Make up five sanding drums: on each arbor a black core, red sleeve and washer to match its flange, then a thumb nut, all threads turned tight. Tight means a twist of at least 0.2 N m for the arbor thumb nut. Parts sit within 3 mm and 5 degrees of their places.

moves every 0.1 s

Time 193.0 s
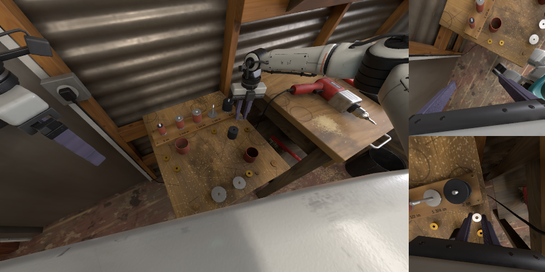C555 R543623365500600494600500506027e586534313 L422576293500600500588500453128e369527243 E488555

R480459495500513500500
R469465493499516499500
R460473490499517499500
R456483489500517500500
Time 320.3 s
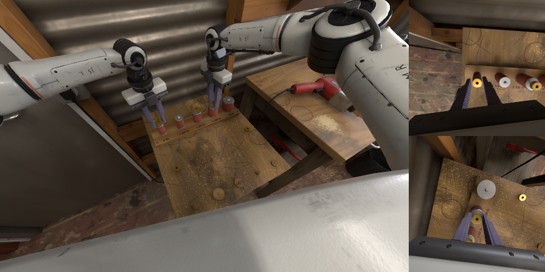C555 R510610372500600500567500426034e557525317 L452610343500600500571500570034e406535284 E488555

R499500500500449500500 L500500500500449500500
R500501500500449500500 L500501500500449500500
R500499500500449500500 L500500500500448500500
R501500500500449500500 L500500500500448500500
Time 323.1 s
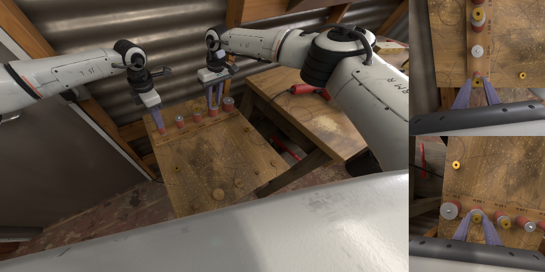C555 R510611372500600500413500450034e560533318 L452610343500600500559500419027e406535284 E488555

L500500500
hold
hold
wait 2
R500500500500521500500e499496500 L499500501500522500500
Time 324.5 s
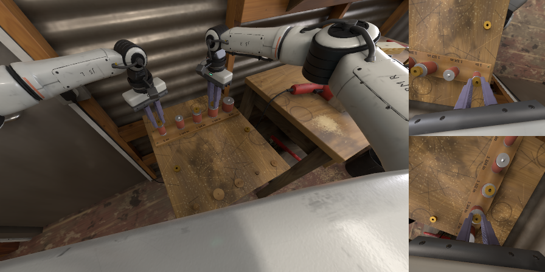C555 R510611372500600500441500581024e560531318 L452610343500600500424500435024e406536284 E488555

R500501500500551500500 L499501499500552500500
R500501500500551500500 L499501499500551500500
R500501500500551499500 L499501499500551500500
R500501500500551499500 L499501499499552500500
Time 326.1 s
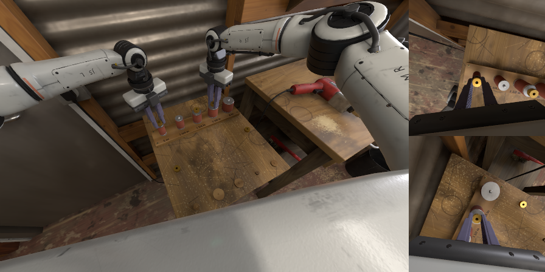C555 R510611373500600500564500423024e558526318 L452611343501600500574500567024e406536284 E488555

R500501500500551500500e496494500 L498501501500552501500
R500501500500551499500 L498501501500552501500
R500501500500551499500 L498501501500551501500
R500501500500551500500 L498501501500551500500
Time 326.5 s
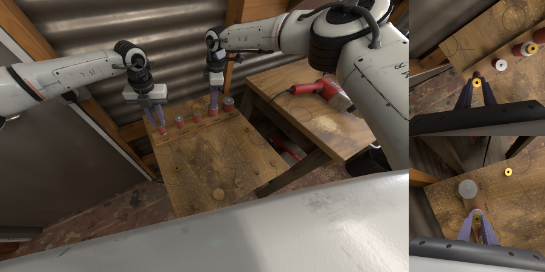C555 R510611372500600500493500400024e556523317 L452611343500600500600500495024e406536284 E488555

R500501500500548500510 L499501501501548500510
R500501500500530500500 L499501501501530500500
L499501501500511501500
hold
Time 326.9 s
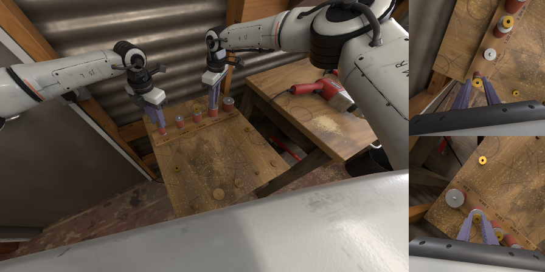C555 R510611372500600500449500414030e556522317 L452611343500600500587500451034e406536284 E488555

L501499500500500500500
R500500500500500500500 L500499500
hold
hold
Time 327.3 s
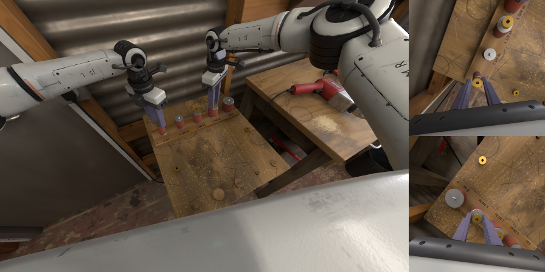C555 R510611372500600500449500414034e556523317 L452611343500600500587500451034e406536284 E488555

R500500500500479500500 L500500500500477500500
R500499500500459500500 L500500500500454500500
R500500500500452500500 L500501500500445500500
R500500501500452500500 L500501500500444500500
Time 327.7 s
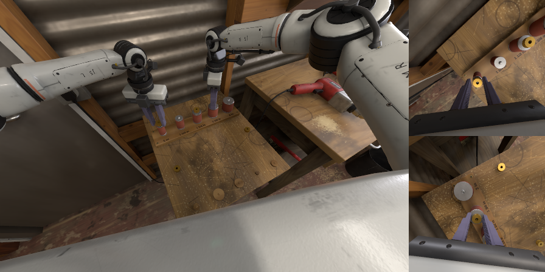C555 R510611372500600500495500400034e557524317 L452611343500600500600500503034e406536284 E488555

R500500501500451500500 L500500500500444500500
R500500500500451500500 L500500500500445500500
R500500500500452500500 L501500500500445500500
R500500500500452500500 L501500500500445500500
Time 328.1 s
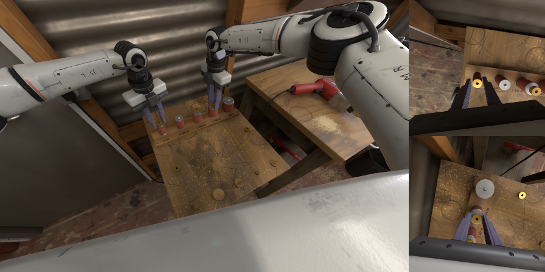C555 R510611372500600500563500423034e557526317 L452611343500600500565500576034e406537284 E488555

R500500500500451500500 L500500500500445500500
R500500500500451500500e500500500 L500500499501444500500e499497498
R500500500500451500500 L500500500501444500500
R499499500500451501500 L500500500500445500500
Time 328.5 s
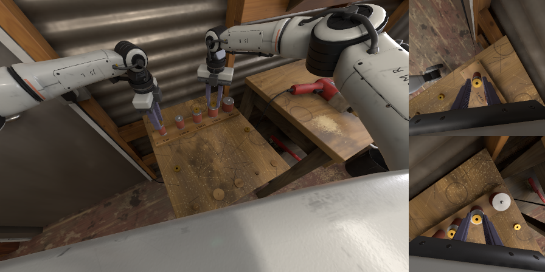C555 R510611372500600500597500476034e558527317 L452611343500600500497500600034e406536284 E488555

R500500500499452500500 L500500500500445499500
R500500500500452500500 L500500500500445500500
R500500500500451500500 L499500500500444500500
R500500500500451501500 L500500500500444500500
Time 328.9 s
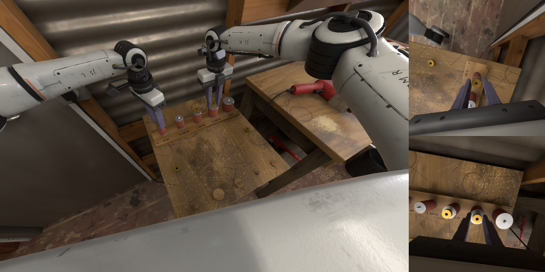C555 R510611372500600500583500555034e559528318 L452611343500600500418500557034e406536284 E488555

R500500500500452500500 L500500500501445500500
R500500500500452500500 L500500500500445500500
R500500500500451500500 L500500500500445500500e500495500
R500500500500451500500 L500500500500445500500
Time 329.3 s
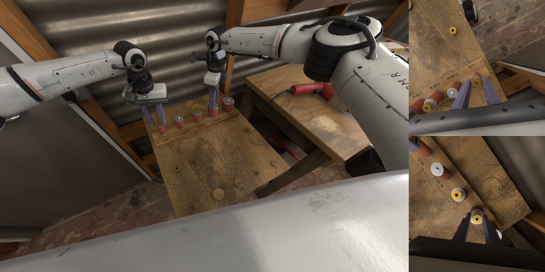C555 R510611372500600500525500597034e559530318 L452611343500600500403500478034e406536284 E488555

R500500500500451500500 L500500500500444500500
R500500500499452500500 L500500500500444500500
R500500500499452500500 L500500500500445500500
R500500500500451500500e500500500 L500500500500445500500
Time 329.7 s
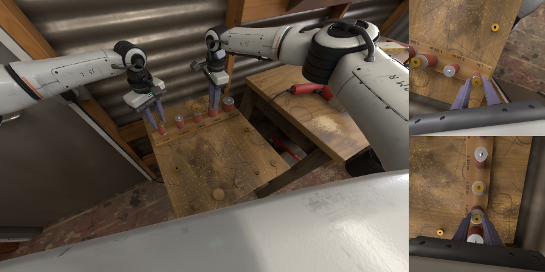C555 R510611372500600500454500589034e559531318 L452611343500600500451500413034e406535284 E488555

R500500500500451500500 L500500500500444500500
R500500500500451500500 L500500500500444500500
R500500500500451500500 L500500500500445500500
R500500500500455500500 L500500500500449500500
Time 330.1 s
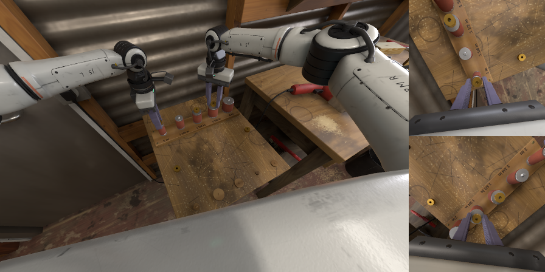C555 R510611372500600500406500535034e560532318 L452611343500600500532500405034e406535284 E488555

R500500500500472500500 L500500500500468500500
L500500500500488500500
hold
R500500500500500500480 L500500500500500500480
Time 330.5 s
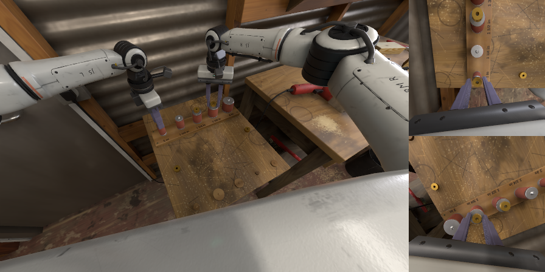C555 R510611372500600500401500511034e560532318 L452611343500600500558500419034e406535284 E488555

hold
hold
hold
hold
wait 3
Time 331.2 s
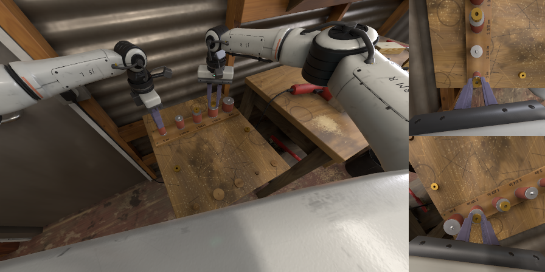C555 R510611372500600500401500511024e560532318 L452611343500600500558500418024e406535284 E488555

R500500500500520500500 L499500501500524500500
R500500500500541500500 L499500501500547500500
R500500500500549500500e498495500 L499500500500555500500
R500500500500548500500 L499500500500555500500
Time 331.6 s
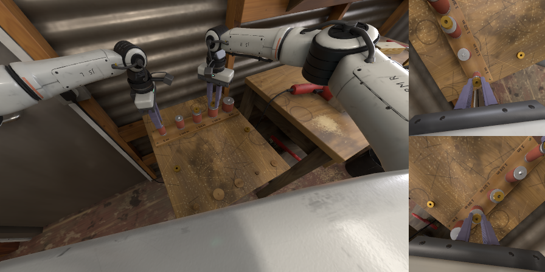C555 R510611372500600500417500556024e560531318 L452611343500600500507500400024e406535284 E488555

R500500500500548500500 L499500500500555500500
R500500500500549500500 L499500500500556500500
R500500500500549500500 L499500500500556500500
R500500500500549500500 L499500500500555501500
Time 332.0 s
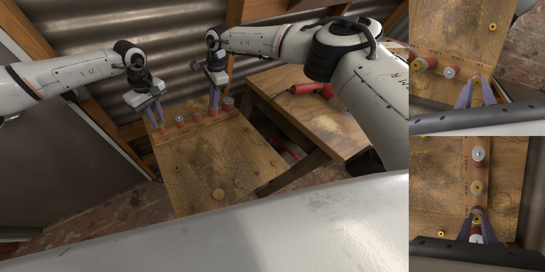C555 R510611372500600500475500597024e559530318 L452611343500600500431500428024e406536284 E488555

R500500500500549500500 L499500500500555501500
R500500500500549500500 L499500500500556500500
R500500500500548500500 L499501500500556500500
R500500500500548500500 L499502499500555500500e499497500
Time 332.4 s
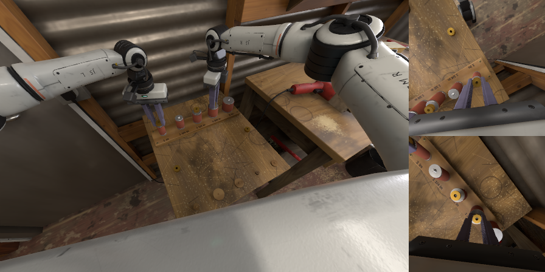C555 R510611372500600500546500589024e559529318 L452611343500600500400500503024e406536284 E488555

R500501500500549500500e498495500 L499502499500555500500
R500501500500549500500 L498503499500556500500
R500502500500549500500 L498504500500556500500
R500503500500549500500 L498505500500555501500
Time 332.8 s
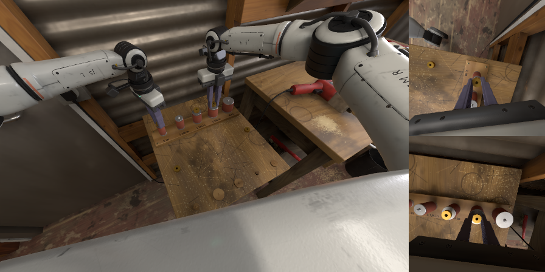C555 R510611372500600500590500543024e559528318 L452611343501600500428500569024e406535284 E488555

R500503500499549500500 L498506500500555501500
R500503500499549500500 L498506500500556501500
R500503500500549499500 L498506500499556501500
R500502500500548499500 L498505500499556501500
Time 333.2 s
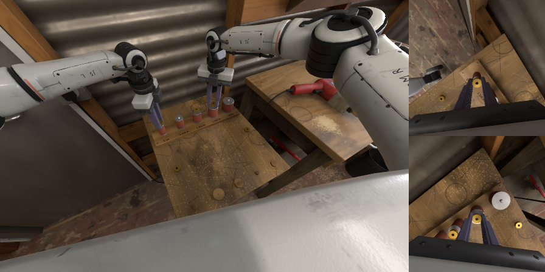C555 R510611373500600500593500463024e558527318 L452612343500600500512500599026e406536285 E488555

R500502500499548499500 L499504500500556500500
R500501500499549500500 L500503500500557500500
R500500500500549500500e496493500 L500502499500557501500
R500500500500549499500 L499501499500556501500
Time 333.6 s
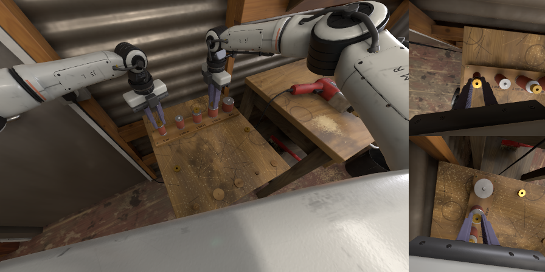C555 R510611372499600500544500410024e557525317 L452612343500600500581500558025e406536284 E488555

R500499500500549499500 L499500500500556500500
R500499500500549500500 L499500500499556500500
R500499500500549500500 L499499499500557501500
R500500500500546500510 L499498499500553501510
